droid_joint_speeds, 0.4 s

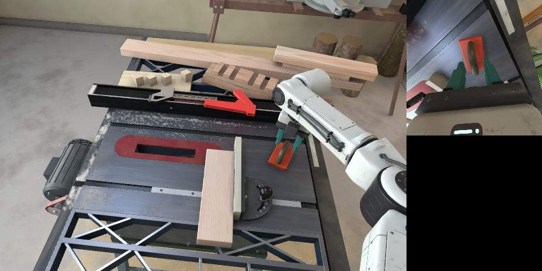R joints 122 86 -95 63 89 -84 -123, 251 -667 70, 0 0 -100, -90 43 0, 43. Torso joints 424. Camera 481 -83 731, 4 -66 -75, -99 -10 4

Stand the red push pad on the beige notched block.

[-0.03, -0.07, -0.01, -0.05, -0.04, 0.04, -0.02, 0.54, 0.000]
